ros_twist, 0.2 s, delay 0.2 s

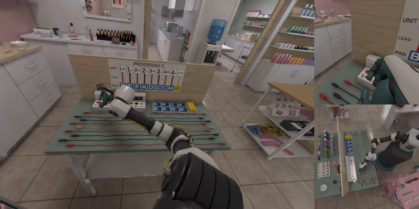R 582 -428 147, 54 32 -78, 69 -70 19, 10, tips 18 29 106, 18 65 108, 6 43 74, -10 40 66, -22 39 60. Base. Head -62 34. Camera 94 -84 574, 31 -73 -61, -88 -46 11

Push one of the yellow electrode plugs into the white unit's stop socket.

twist: {linear: {x: 0.038, y: 0.051, z: -0.064}, angular: {x: -0.01, y: 0.22, z: -0.29}}
gripper: {position: 0.010}
thumb: {thumb_x: 0.000, thumb_y: 0.000, thumb_z: 0.000}
index: {index_x: 0.000, index_y: 0.000, index_z: 0.000}
middle: {middle_x: 0.000, middle_y: 0.000, middle_z: 0.000}
ring: {ring_x: 0.000, ring_y: 0.000, ring_z: 0.000}
little: {little_x: 0.000, little_y: 0.000, little_z: 0.000}
cmd_vel: {linear: {x: 0.000, y: 0.000}, angular: {z: 0.00}}
head: {pan: 0.00, tilt: 0.00}
